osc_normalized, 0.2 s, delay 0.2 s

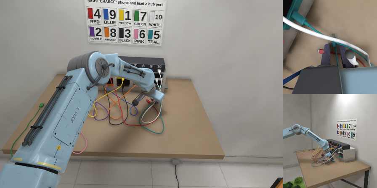R 810 -38 26, 47 -17 -86, -35 -94 0, 21. Camera 15 -242 609, 78 27 -56, 36 -93 5

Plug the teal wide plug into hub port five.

[0.000, 0.027, 0.020, 0.004, 0.009, 0.001, 0.21]
